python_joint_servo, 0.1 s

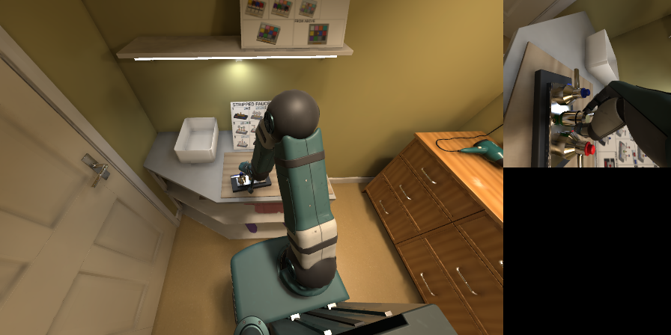R joints -8 31 134 -29 -40, 532 53 107, 28 -36 -89, 78 63 0, 11, tips 15 28 124, 15 65 126, 6 44 73. Torso joints 655. Base. Head -12 52. Camera 14 157 821, 61 -13 -78, -21 -98 0
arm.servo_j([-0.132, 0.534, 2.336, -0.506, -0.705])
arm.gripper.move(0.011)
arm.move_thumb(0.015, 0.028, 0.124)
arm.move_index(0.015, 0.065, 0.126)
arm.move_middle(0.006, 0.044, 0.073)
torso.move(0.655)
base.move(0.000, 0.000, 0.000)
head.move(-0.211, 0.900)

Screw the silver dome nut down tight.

arm.servo_j([-0.108, 0.522, 2.289, -0.370, -0.422])
arm.gripper.move(0.000)
arm.move_thumb(0.016, 0.040, 0.121)
arm.move_index(0.017, 0.050, 0.121)
arm.move_middle(0.007, 0.044, 0.071)
